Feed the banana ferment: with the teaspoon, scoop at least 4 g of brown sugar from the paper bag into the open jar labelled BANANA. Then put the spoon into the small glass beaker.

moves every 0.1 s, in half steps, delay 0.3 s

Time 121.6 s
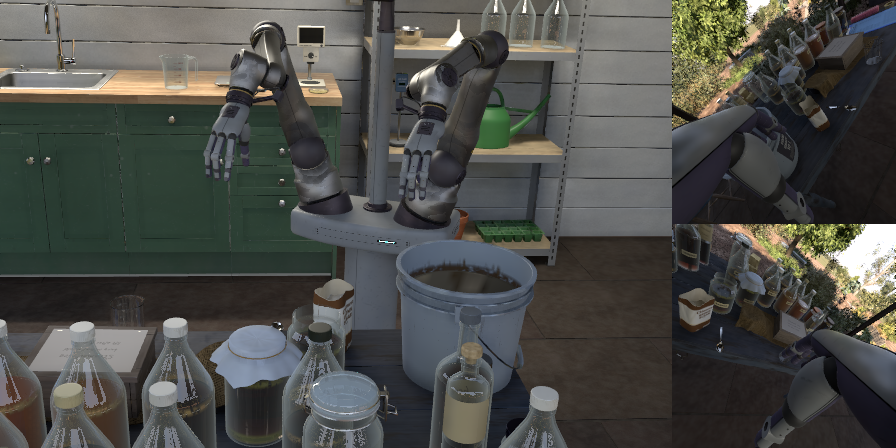C521 R443640702500600501466501406106t516488636i528615637m506616638r482616634 L547640677501600501534499594106t517512636i528385637m505384638r482384634

hold
R502504495498500496500
R505510487498500492500
R510520473495498485500
R515532460493498475500
R518542450489498467500
R522546443488498464500
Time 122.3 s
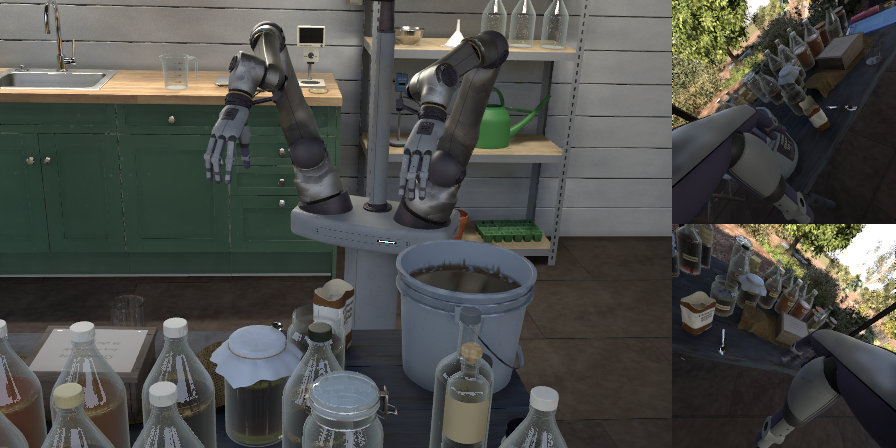C521 R444641700505600500467501406106t516488636i528615637m506616638r482616634 L547640677501600501534499594106t517512636i528385637m505384638r482384634

R526550442488498464500
R528552441486500465500
R529554440486502465500
R533558438486504465500
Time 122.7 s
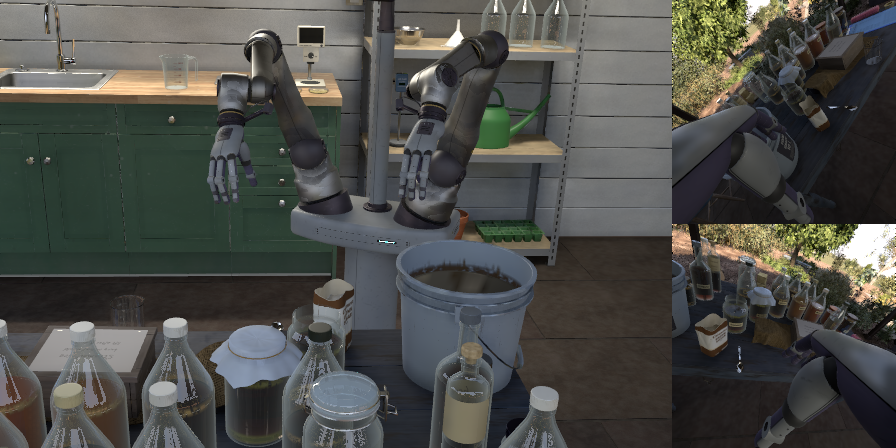C521 R449650688529596493469502405106t516488636i528615637m506616638r482616634 L547640677501600501534499594106t517512636i528385637m505384638r482384634

R535560437486506465500
R539560438484508466500
R541562437484508466500
R545564435486508465500
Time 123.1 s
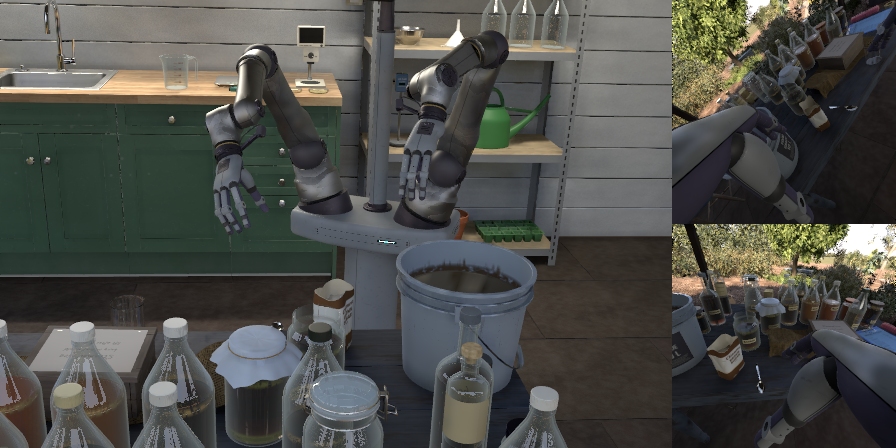C521 R457662675552584483467501405106t516488636i528615637m506616638r482616634 L547640677501600501534499594106t517512636i528385637m506384638r482384634

R546564437486510465500
R548564438484510466500
R550566437484512466500
R551562439485512467500
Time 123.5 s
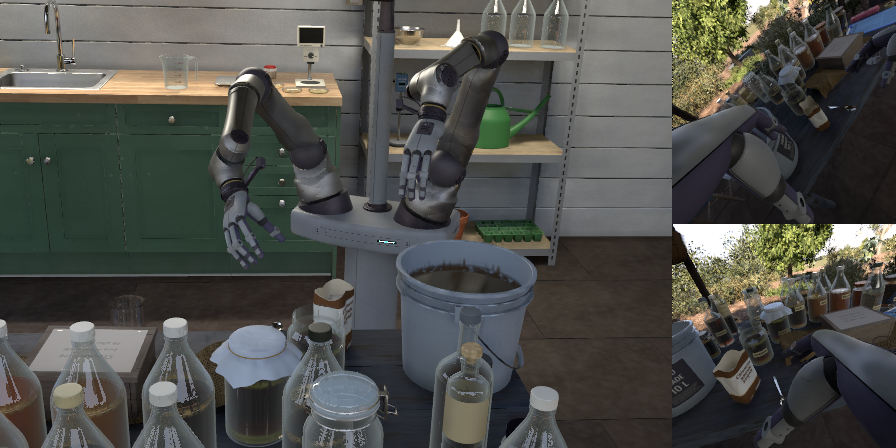C521 R467674660569566471462500408106t516488636i528615637m506616638r482616634 L547640677501600501533499594106t517512636i528385637m505384638r482384634

R552562441483512468500
R548558447483514468500
R538546458486512475500
R527530472490508483500
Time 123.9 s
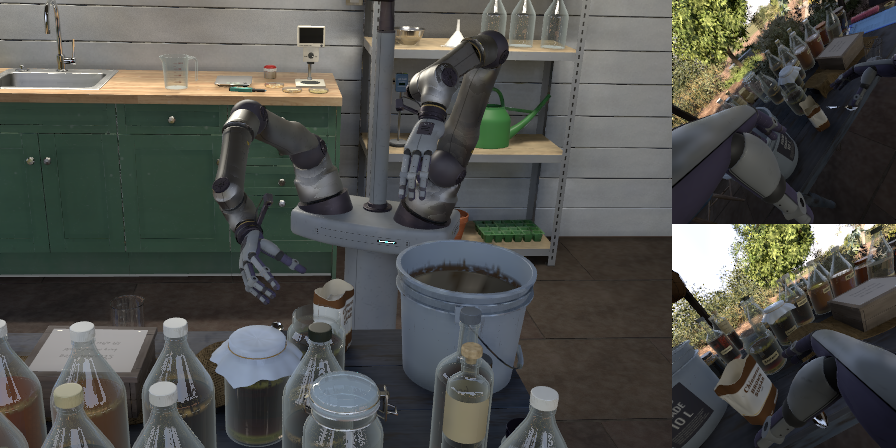C521 R478688646580544458454500411106t516488636i528615637m506616638r482616634 L547640677501600501533499594106t517512636i528385637m506384638r482384634

R517516485493506490500
R506506495
hold
R500500500
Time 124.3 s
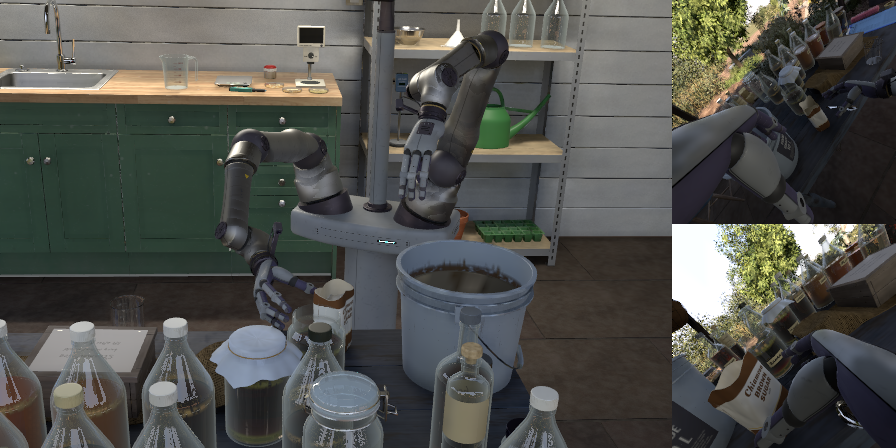C521 R486696638582527449447500415106t516488636i528615637m506616638r482616634 L547640677501600501534499594106t517512636i528385637m506384638r482384634

hold
R505502496
R513506490
R522514481
R529518471
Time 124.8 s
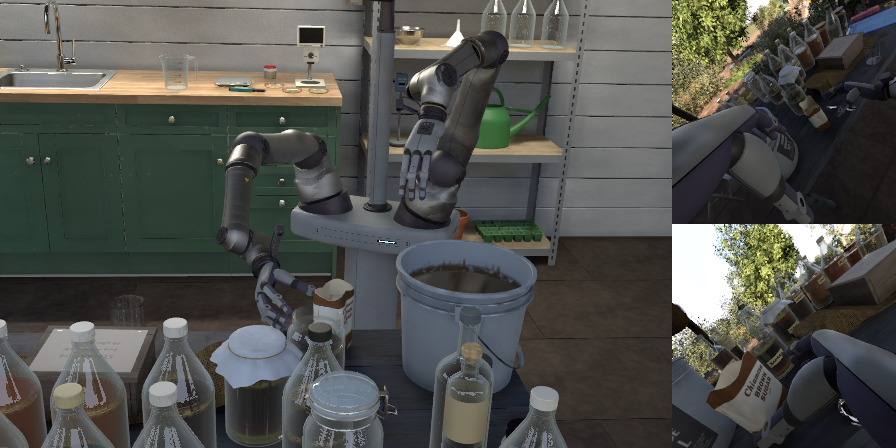C521 R486696637581526448446500416106t516488636i528615637m505616638r482616634 L547640677501600501533499594106t517512636i528385637m506384638r482384634

R535520471
R536516474
R535512479
R535508481
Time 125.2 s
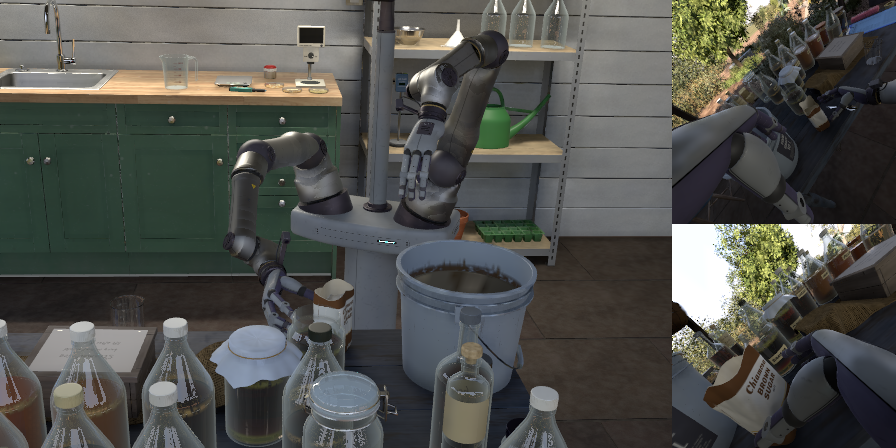C521 R491699633581526448446500416106t516488636i528615637m506616638r482616634 L547640677501600501533499594106t517512636i528385637m505384638r482384634

R529506486
R522506490
R513504494
hold
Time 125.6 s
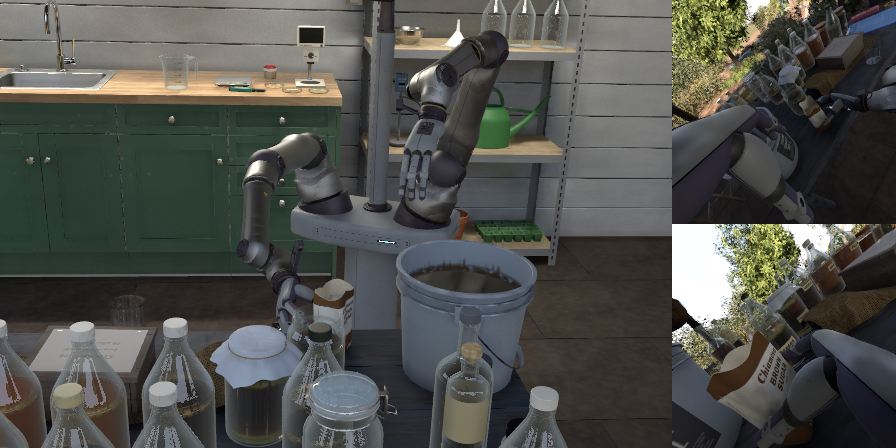C521 R499702628581526448446500416106t516488636i528615637m506616638r482616634 L547640677501600501534499594106t517512636i528385637m505384638r482384634

hold
R500500500t500503501i500496501m500497500r500497500
Rt500505501i499495501m500495500r500495500
Ri499494501m500495500
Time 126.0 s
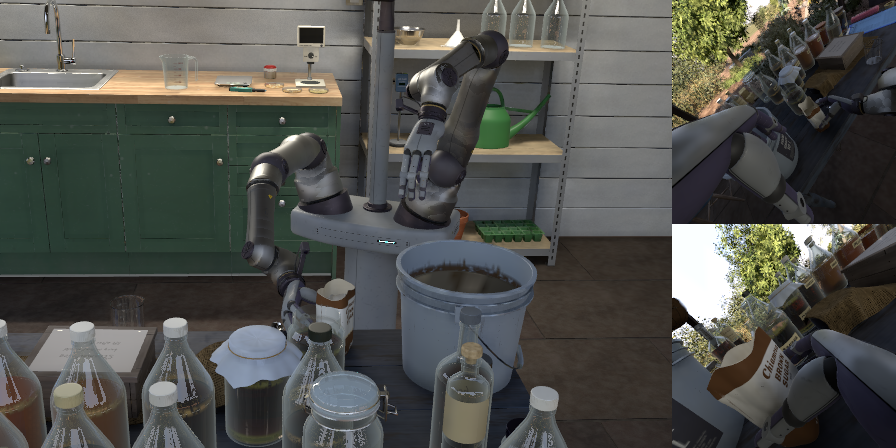C521 R501702627581526448446500416106t516488636i528615637m505616638r482616634 L547640677501600501534499594106t517512636i528385637m506384638r482384634

Rt500499500i500500501m500495500r500495500
Rm500495500r500495500
Rm500495500r500495500
Rt500499500m500495500r500495500
Ri500501500m500495500r500495500
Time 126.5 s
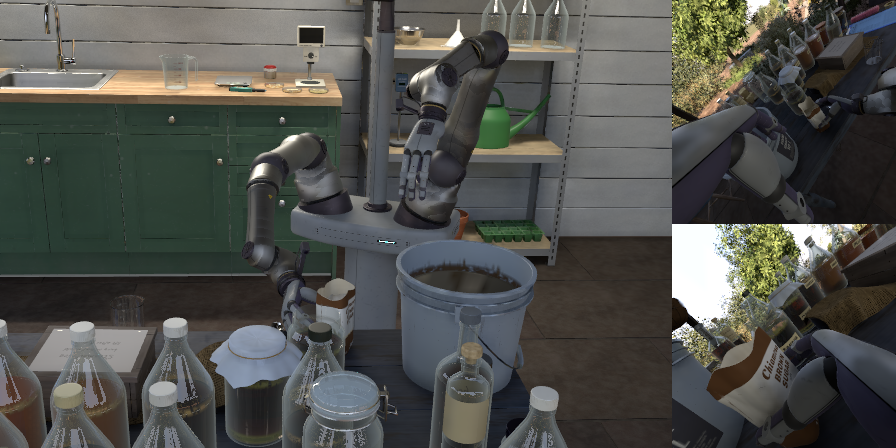C521 R501702627581526448446500416104t517490636i528612638m505610638r483610634 L547640677501600501533499594106t517512636i528385637m506384638r482384634

Rm500495500r500495500
Rm500495500r500495500
Rm500495500r500501500
Rm500495500
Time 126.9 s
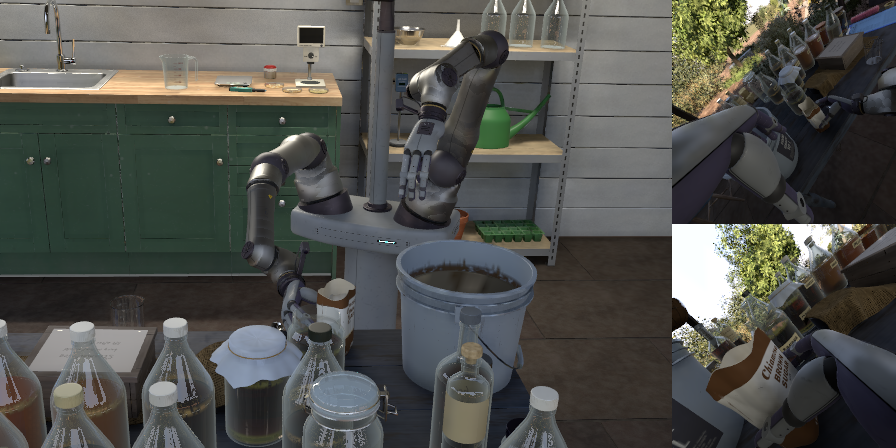C521 R501702627581526448446500416104t517488636i528613638m505603638r483604634 L547640677501600501533499594106t517512636i528385637m505384638r482384634

Rt500508502i500498501m500499500r500499500
Rt500518504i500493502m500497500
Rt500527504i499488503m500494499r500497500
Rt500525503i499488503m500491499r500495500
Ri499488503m500489499
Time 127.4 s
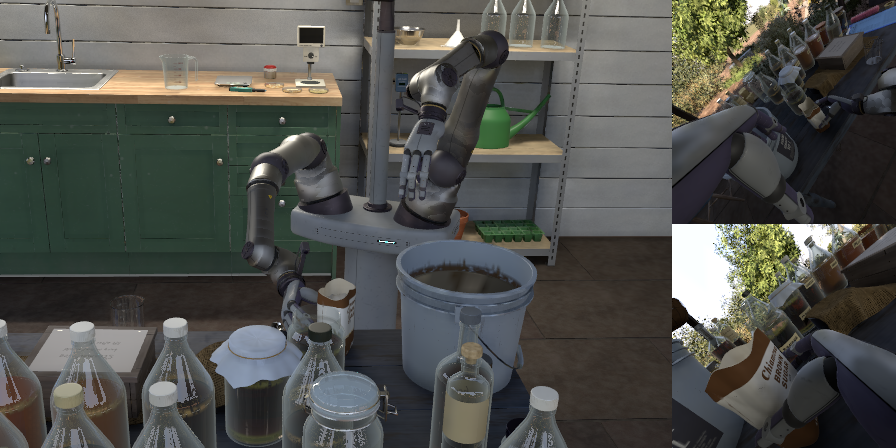C521 R501702627581526448446500416099t517491636i528613638m506600638r484603634 L547640677501600501533499594106t517512636i528385637m506384638r482384634

Rr500494500
Rt500521502r500495500
Rt500522501i500492501m500492499r500497500
Ri500493501r500499500
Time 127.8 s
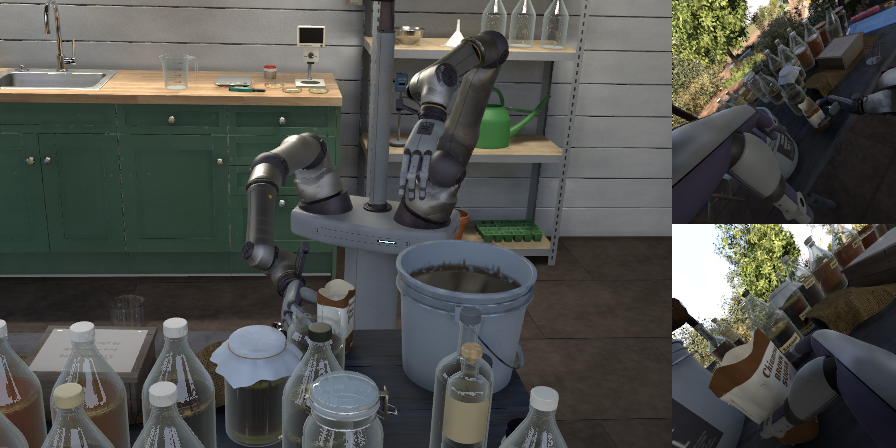C521 R501702627581526448446500416089t517497638i528607640m505597638r484600634 L547640677501600501534499594106t517512636i528385637m506384638r482384634

R500498500
R500492500
R500484500i500493501m500491499r500496500
R499472498
R499466498
R500470500
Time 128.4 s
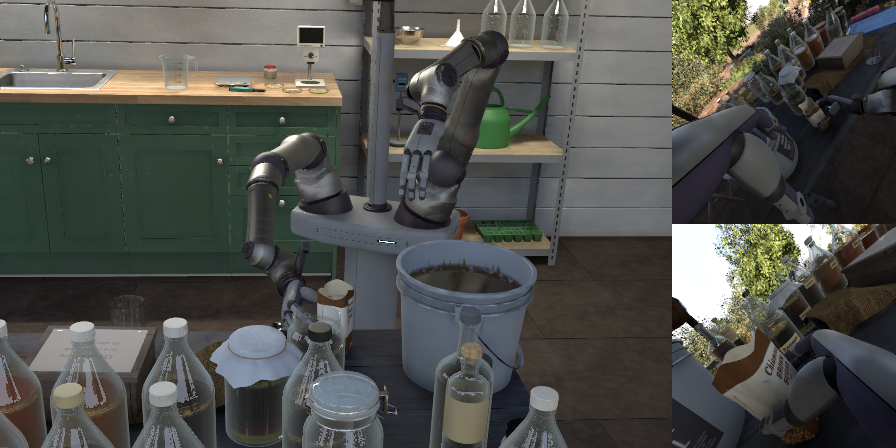C521 R501702627581526448446500416082t516501638i527604640m506596638r484599634 L547640677501600501534499594106t517512636i528385637m506384638r482384634

R501480502
hold
Rt501518500i501495500r500498501
hold
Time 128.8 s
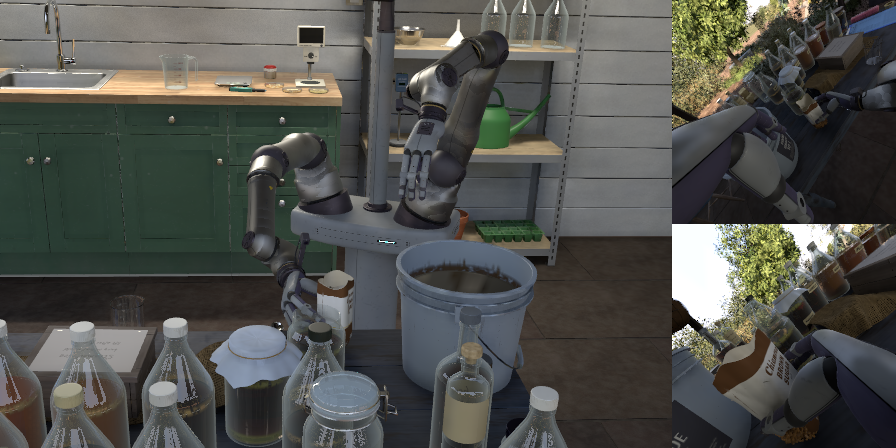C521 R501696627581526448446500416080t516502638i527602640m505595638r484598633 L547640677501600501534499594106t517512636i528385637m505384638r482384634

Ri501496500r500497500
Rt501518500i501496500m500490499r500494500
Rt501519500i501496500r500495500 Lm500508501r500502501
Ri501496500r500494500 Lm500526500r502523502
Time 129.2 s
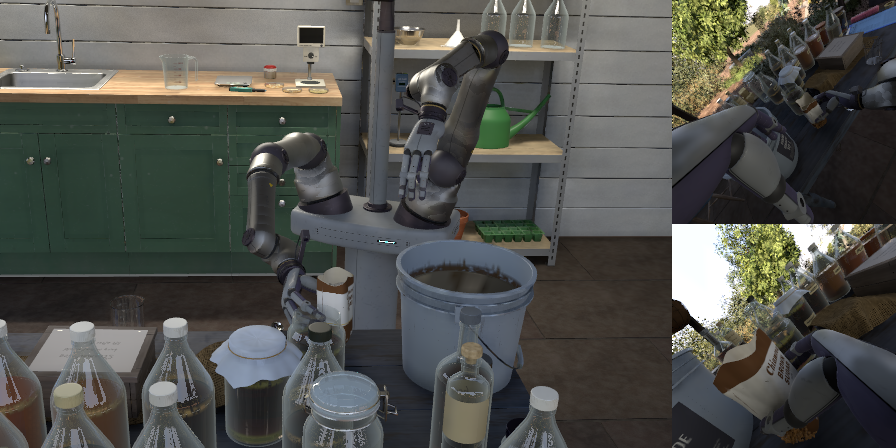C521 R501695627581526448446500416079t516502638i527601640m505595638r484598634 L547640677501600501534499594106t517512636i528385637m505384638r482384634

Ri501496500m500490499r500495500 Lm500556487r505558490
Rt500520500i501496500r500495500 Li500501500m500568464r506575465
Ri501496500m500490499r500495500 Lm500548466r504559456
Ri501497500r500495500 Lr502527470
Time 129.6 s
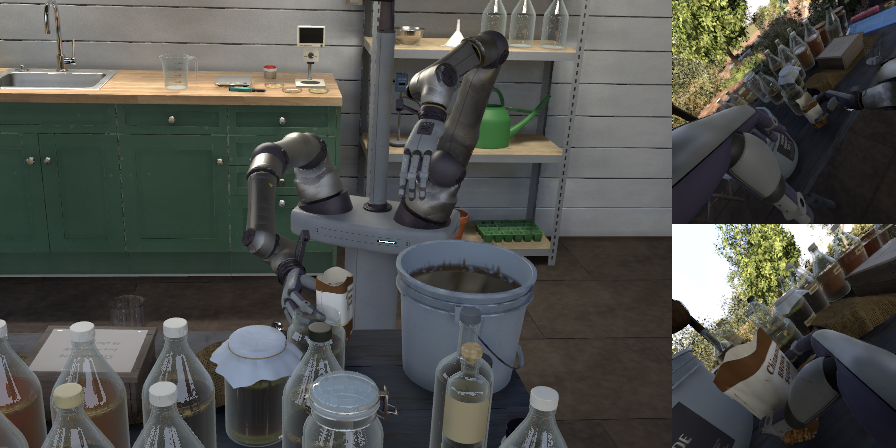C521 R501695627581526448446500416078t517502638i527600640m506594638r484597634 L547640677501600501534499594106t517512636i528385637m505394639r483390635

Ri501497500r499495500 Lm500506490
Rt500520499i501497500m500489499r499495500 Lm500504494r500503492
R497498499i501497500r499495500 Lt500497501i499506501
R488490499501498502500t500521499i501497500r499495500 Lt500492501i499512501
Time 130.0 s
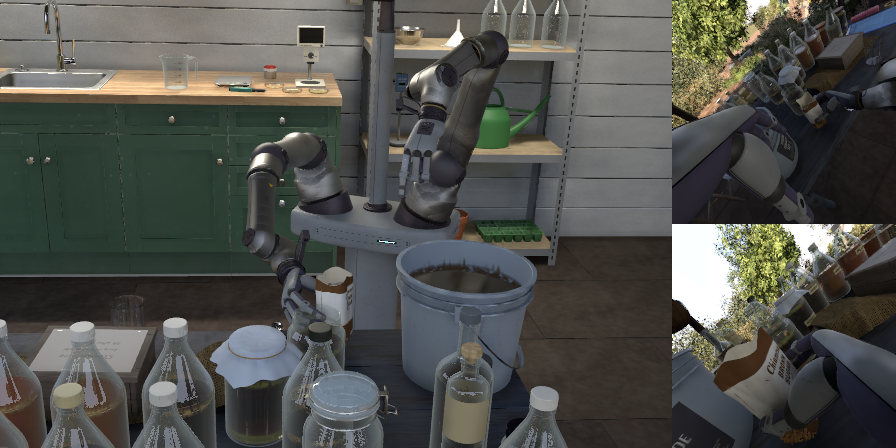C521 R501695627581526448446500416077t517502638i527599639m505594638r484596634 L547640677501600501533499594073t517512636i528386637m505460605r489467596

R475480498500496504500t500522499i501496500m500488498r499495500 Lt500489501i499514501m500500499
R457466498502494510500t501525499i500492500m500490498r500497500 Lt500488500i499512500
R444456498505492515500 Lt500489500i499511494
R434446496507494519500 Lt500491498i499511488
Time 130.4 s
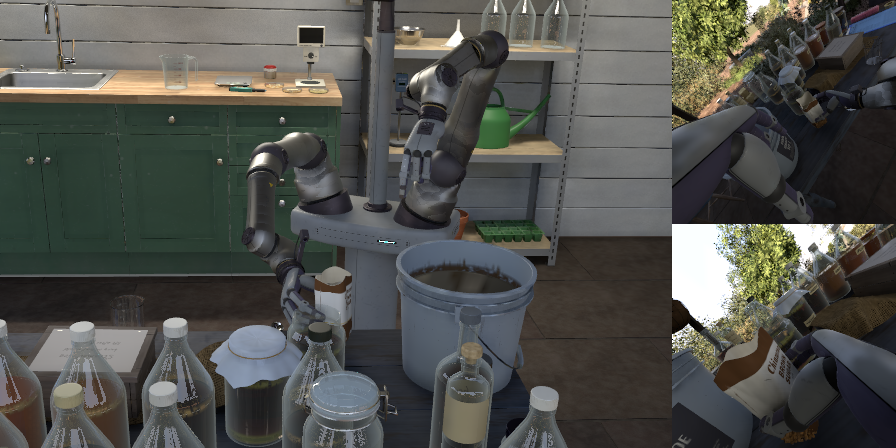C521 R500694627582527449447500415077t517503637i527598639m506594638r484596634 L547640677501600501533499594065t517509637i528392638m506464599r489469589

R434442496507496521500 Lt500490492i499512479
R434438496508498523500t501525499i500493501m500489499 Lt500488482i499511481
R434438496511502524500 L497502499t500488482i499510488
R439436497514506525500 L489508492500502500500t500489486i499510495
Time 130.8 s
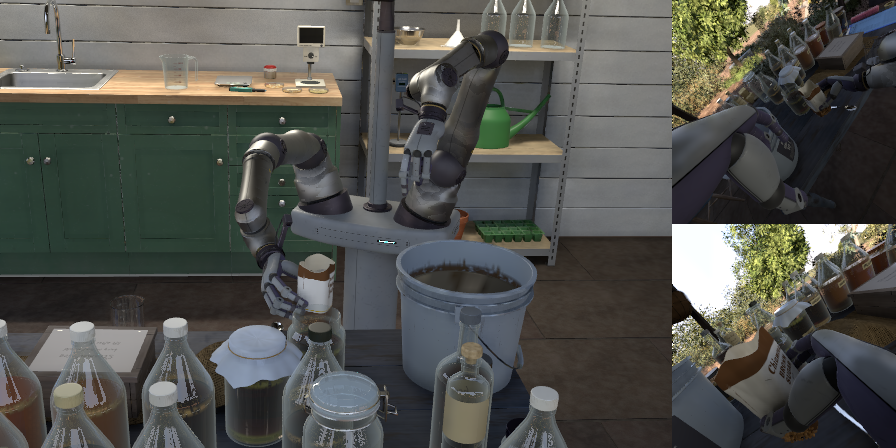C521 R489686627581536454452497413075t517503637i527596639m506593638r484596634 L547640677501600501534499594042t517495637i526408633m506464599r489470589

R445434499514510526500 L479518483501504497500t500490492i499509499
R448436502513512527500 L462532471503508496500t500490495
R452436505512516530500 L447546458502510495500t500491497i500505500
R454438506512518530500 L440552451500510496500t500499500i500503499m500500499r500500499
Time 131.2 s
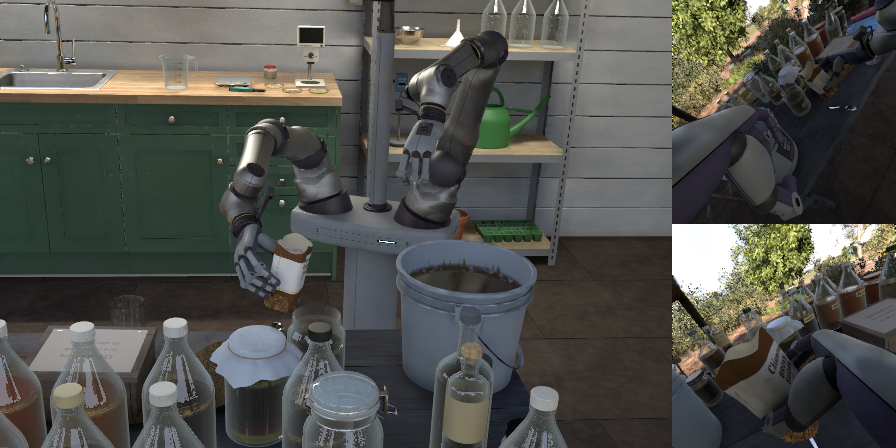C521 R475673626573553457452496412075t517503637i527596639m506593638r484596634 L546641677501600501534499594020t517479618i526422615m505464599r489470589

R459440510512520530500 L435554451500512496500t500495499i499508496m500502496r500501496
R460448514509520529500 L435556451500512496500t500498500i500501500m500500501r500499500
R466448516507520530500 L435558451500512496500t500499499i500501500m500500501r500500501
R470452521507522530500 L434558449498512496500t501495497i500504498m500501498r500500498
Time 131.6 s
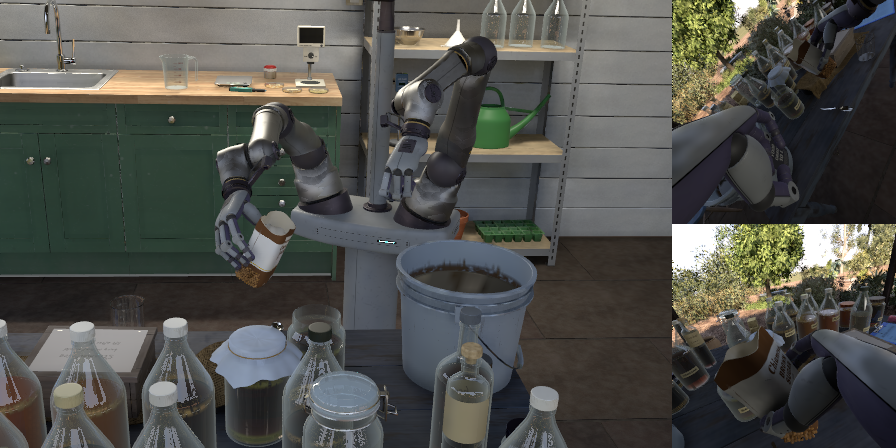C521 R463660627555571456444493418075t517503637i527596639m506593638r484596634 L536650668504600502540496592006t517469613i525430614m505464598r489470588

R472456524505524529500 L433558452498510496500t500499500i500499501m500499501r500500501
R473460528502524528500 L434558453497510495500t500500501m500499501
R475466532500524529500 L434560453496512495500m500499502
R478470534500524529500 L437560454496512497500
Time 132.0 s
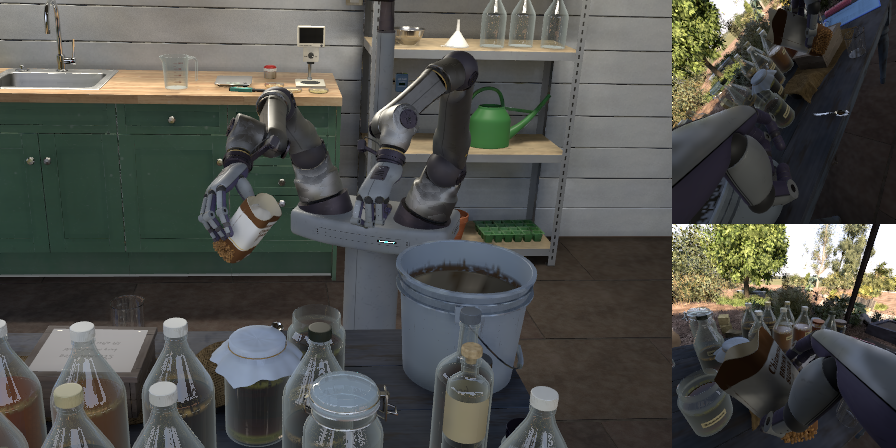C521 R454650630532583454434484427075t517503637i527596639m505593638r484596634 L522663658508600502548494587001t517467612i525433613m505464598r489470587

R480474538497524528500 L435562455496510495500
R482478542495522527500 L436562457494510496500
R483480543495522527500 L434562458494510496500
R485484543495522527500 L436562457492510497500
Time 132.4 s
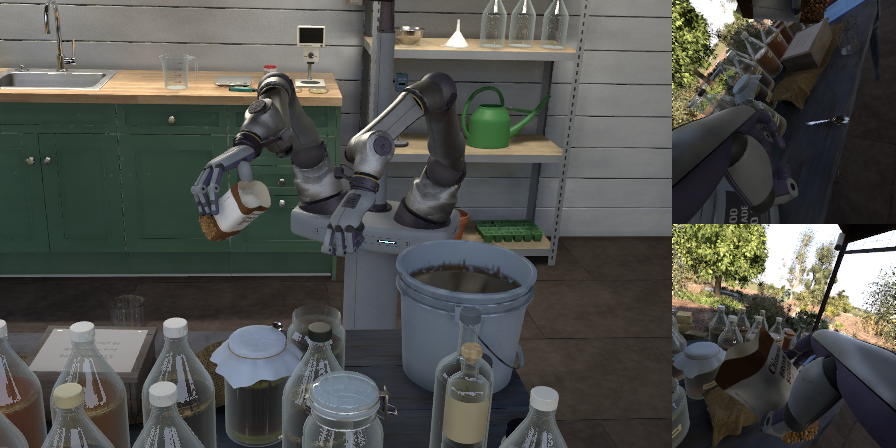C521 R447642637504587451426470439075t518503637i527596639m505593638r484596634 L508676647512599500555493583002t518466613i525432614m506464598r489469588

R484488547493524528500 L435564460492510497500
R485492549491522528500 L439560464492510497500
R485494549491522528500 L444554469490508498500
R486494546492522526500 L460540477493506499500
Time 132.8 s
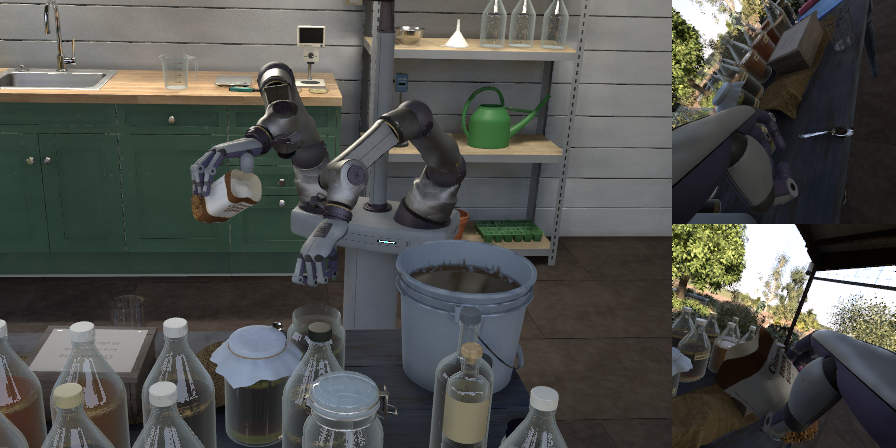C521 R442638646478583449425452454075t518503637i527596639m506593638r484596634 L494690638515599496561494579002t518466613i525432614m505464598r489469588

R489498543493518523500 L475526485496504500500
R491500533495514518500
R492500521497510512500 L496502497
hold
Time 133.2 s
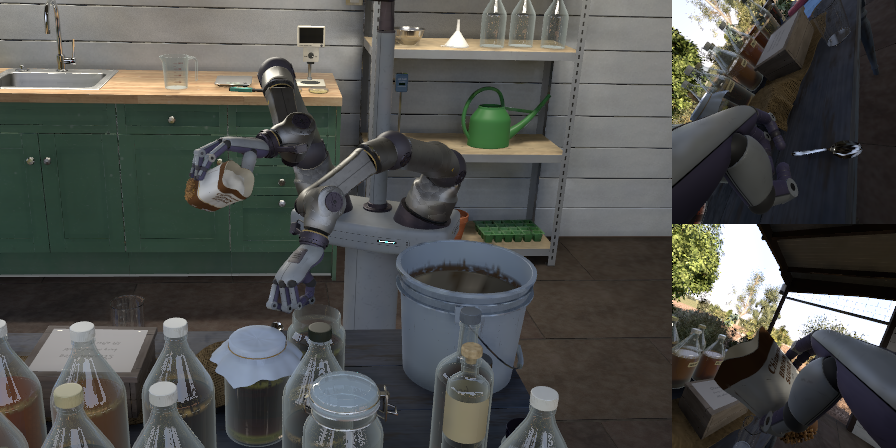C521 R438635657454572448431434470075t518503637i527596639m505593638r484596634 L483701631517598490566496575002t518466613i525432614m505464598r489469588

R499500503
hold
hold
hold
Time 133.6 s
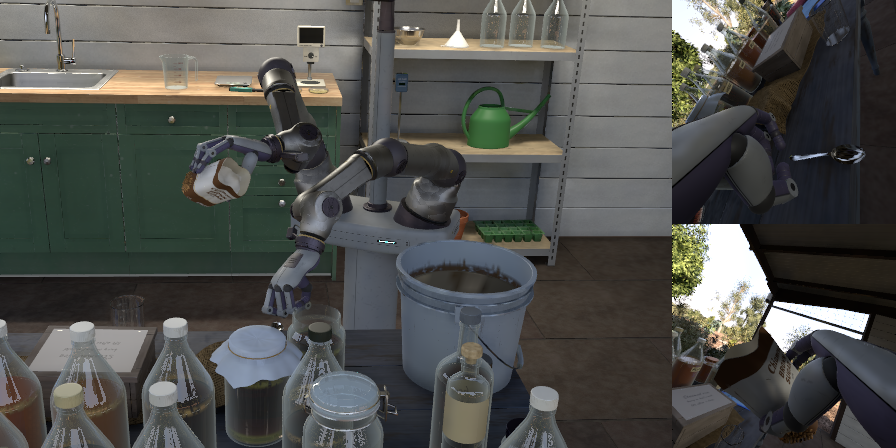C521 R436635662443565450436427478075t518503637i527596639m506593638r484596634 L482703630516598489567497575002t518466613i525432614m505464598r489469588

hold
hold
hold
hold
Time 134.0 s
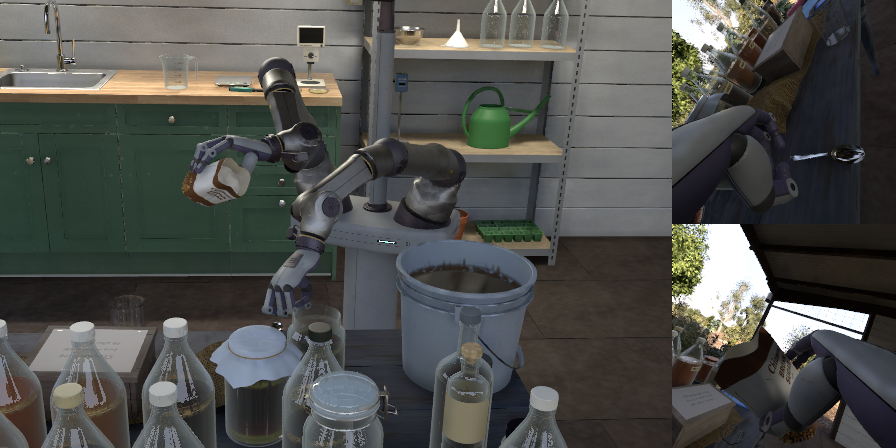C521 R436635662443566450436427477075t518503637i527596639m506593638r484596634 L482703630516598489566497575002t518466613i525432614m505464598r489469588

hold
hold
L498510496
Rt499522499i500495500m500491499 L497524493499502498500
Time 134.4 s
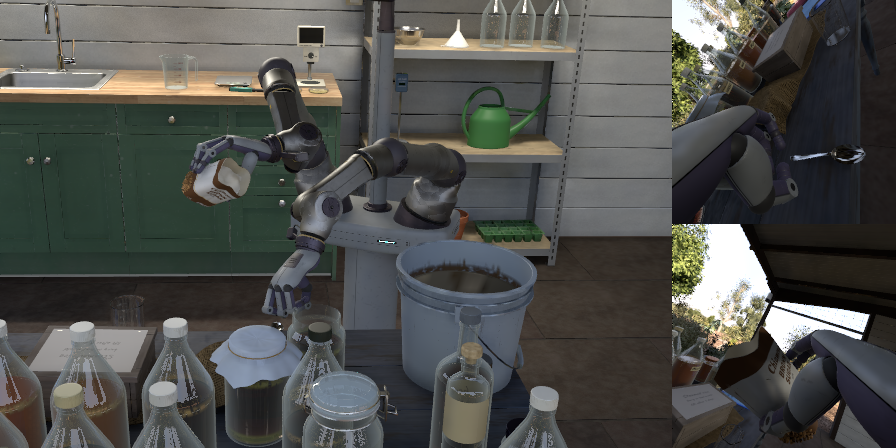C521 R436635662443566450435427477075t518503637i527596639m506593638r484596634 L482703630516598489566497575002t518466613i525432614m505464598r489469588

Rt499520500i500496500 L495540489
Rt499519500i500497500m500492499 L494546487498502501500
Rt499518500 L493550485497504499500
Rt499518500i500498500 L493544485
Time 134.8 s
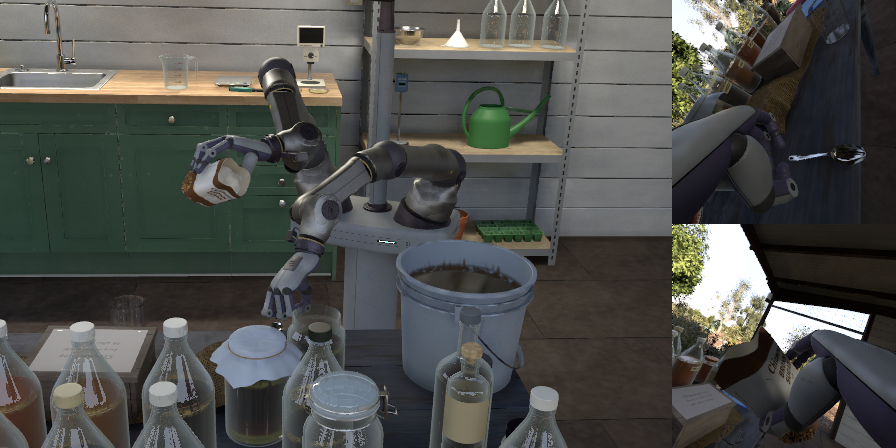C521 R436635662443566450435427477075t518503637i527596639m505593638r484596634 L481705630517598489567497574002t518466613i525432614m506464598r489469588

Rt499517500 L494538492
Rm500492499r500498500 L498526496
L499516498
L499510498
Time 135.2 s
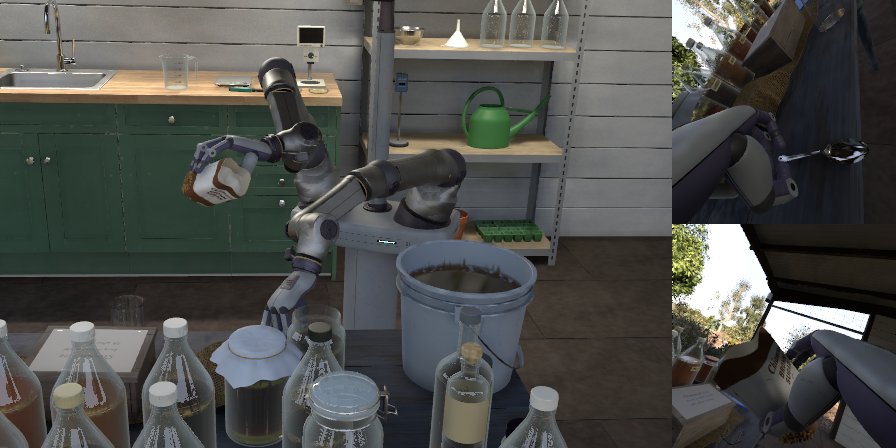C521 R436635662443566450435427477076t518502637i527597639m506593638r484596634 L480715627517598487568498573002t518466613i525432614m505464598r489469588

Rt499517500
L500502500
Rr500499500
hold
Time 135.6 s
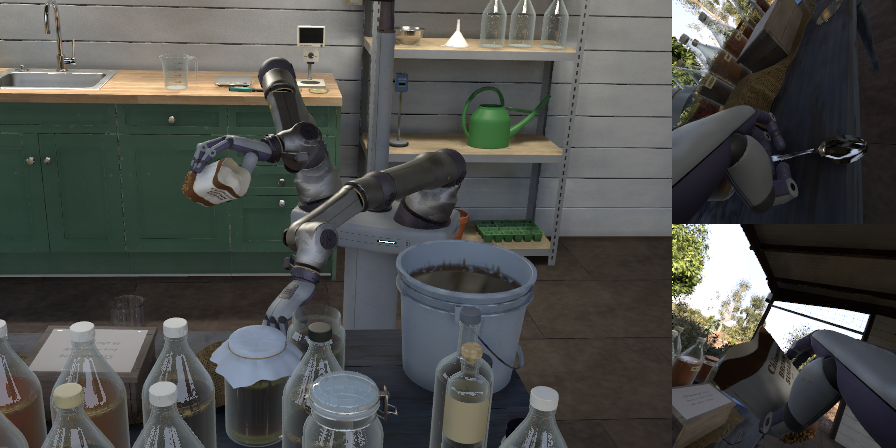C521 R436635662443566450435427477077t518502637i527597639m505593638r484596634 L480720626517598487568498573002t518466613i525432614m506464598r489469588

hold
L500502500
L500504500
hold
L500504500
Li500499501
hold
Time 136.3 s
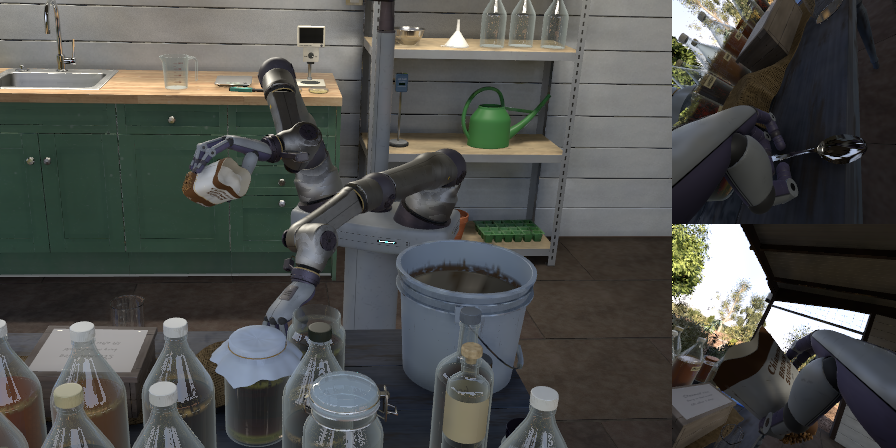C521 R436635662443566450435427477077t518501637i527597639m505593638r484596634 L480720626517598487568498573002t518466613i525432614m506464598r489469588

Lt500497500i500502501
Lt500495500i500504501
hold
Lt500497500i500505501
Lt500498500i500505501
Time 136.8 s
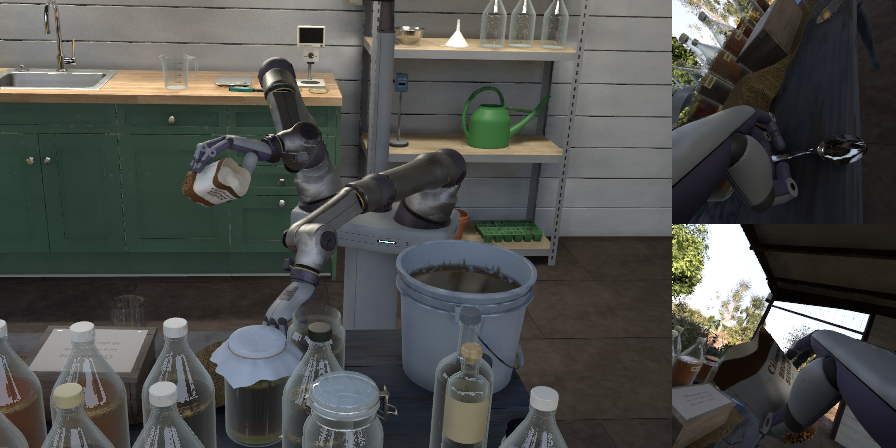C521 R436635662443566450435427477077t518501637i527597639m505593638r484596634 L480720626517598487568498573000t518465613i525433614m505464598r489469588

hold
Lt500498499i500505500
Lt500497500i500505500
Lt500501499i500500499
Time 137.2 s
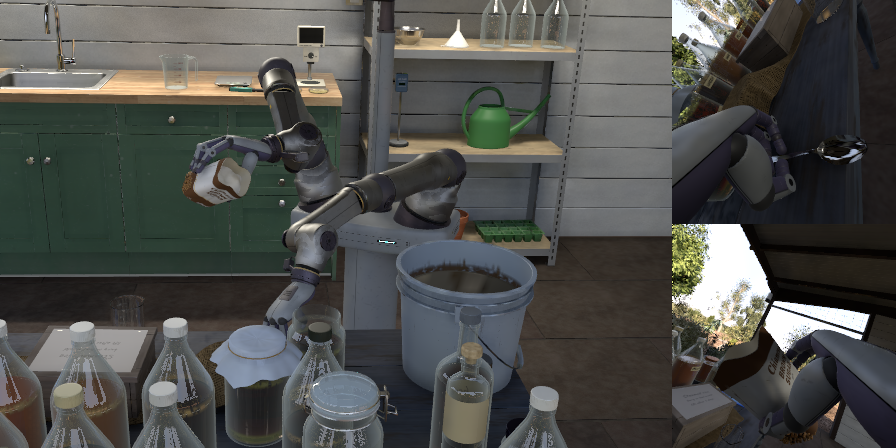C521 R436635662443566450435427477077t518501637i527597639m506593638r484596634 L480720626517598487568498573000t518461613i524439614m506464598r489469588

Lt500499498i500501498m500501497r500501497
Lt501498498i500502497m500502495r500502495
Lt501497499i500503499m500502495
Lm500502495r500501495
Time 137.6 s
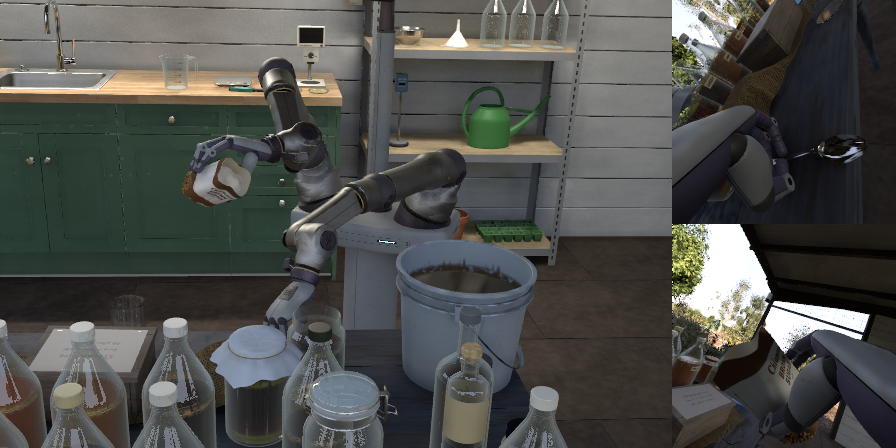C521 R436635662443566450435427477077t518501637i527597639m506593638r484596634 L480720626517598487568498573000t517461613i524442614m505464598r489469588

Lt500498499m500502495r500501495
Lm500502495r500501495
Lm500501501r500501496
Lt500499499i500502498m500499503
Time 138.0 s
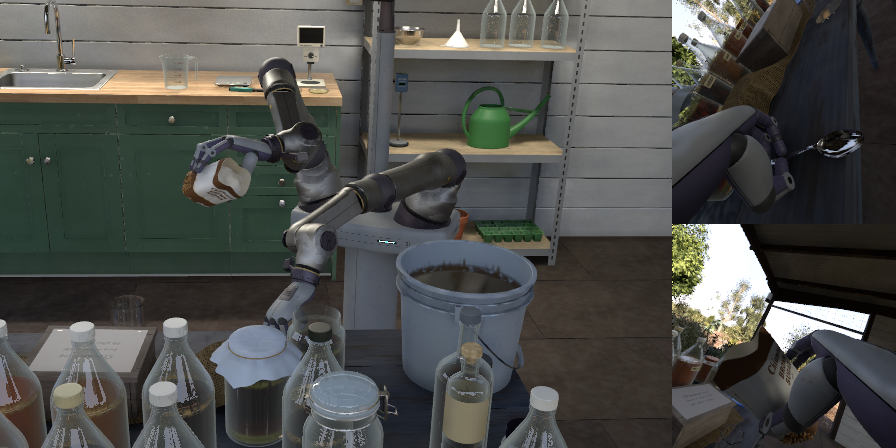C521 R436635662443566450435427477077t518501637i527597639m506593638r484596634 L480720626517598487568498573000t518459612i524441614m505466592r489471582

hold
Lm500499503
Lm500499503
Rt500517500 Li500503499m500499503
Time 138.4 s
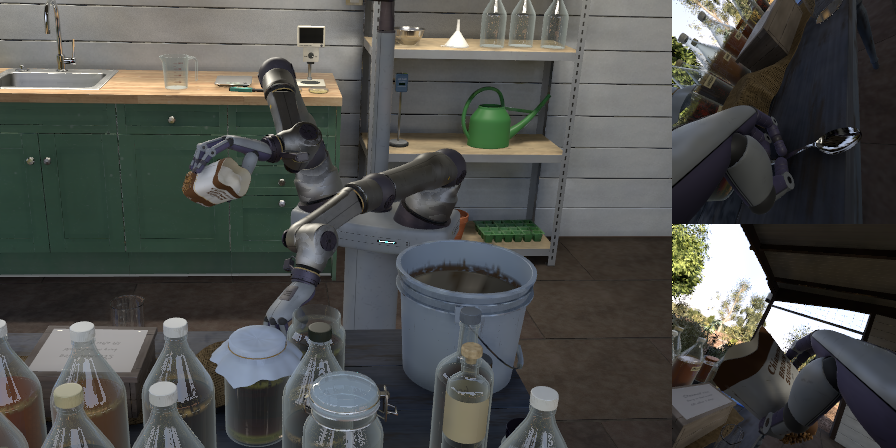C521 R436635662443566450435427477077t518501637i527597639m505593638r484596634 L480720626517598487568498573000t517459612i524441614m505467592r489472578

Li500502499m500499503
hold
hold
hold
L500498500
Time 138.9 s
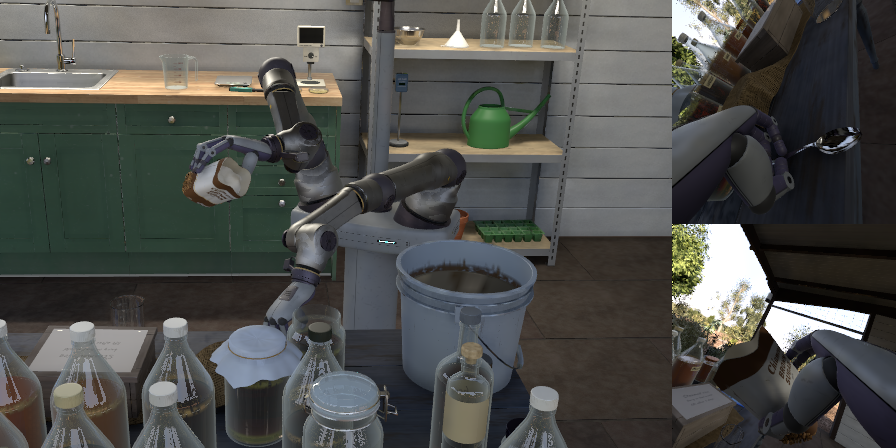C521 R436635662443566450435427477078t518501637i527597639m505593638r484596634 L480720626517598487568498573000t517459612i524441614m506465597r489472577

L500494500
L500486500m500498503
L501478502
L504470505m500498503
L506468508m500499502
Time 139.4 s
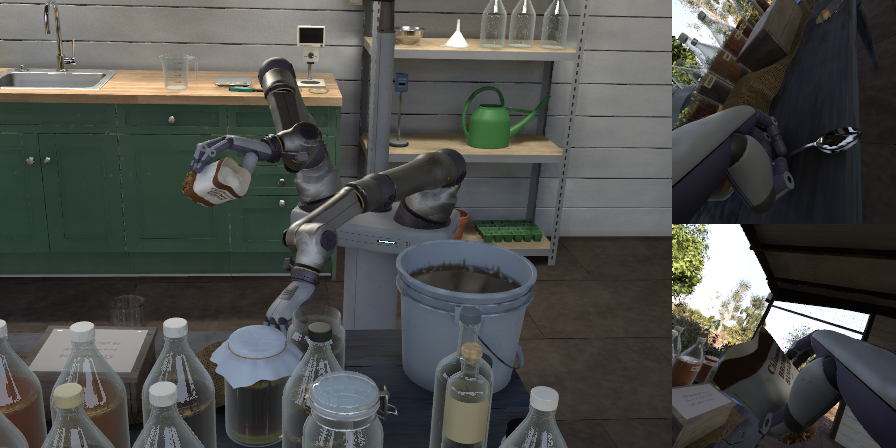C521 R436635662443566450435427477078t518501637i527597639m505593638r484596634 L480720626517598487568498573000t517459612i524441614m506465597r489472577

L506470508
L506478508
L504488505
hold
